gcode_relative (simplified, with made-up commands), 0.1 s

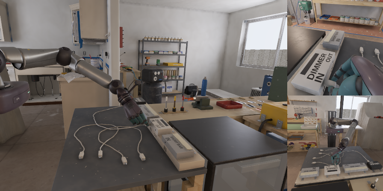R 686 -44 50, 57 -1 -82, -2 -100 0, 2, tips 15 34 124, 16 57 125, 7 45 63, -10 43 56, -22 42 51. Base. Camera 449 -810 394, 27 93 -25, 96 -27 3

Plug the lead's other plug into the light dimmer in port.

G91 G1 X-0.7 Y-0.2 Z-0.1 A0.0 B0.0 C0.0 S0.0
M100 (thumb) -0.6 -3.9 1.2
M100 (index) -1.0 3.6 1.7
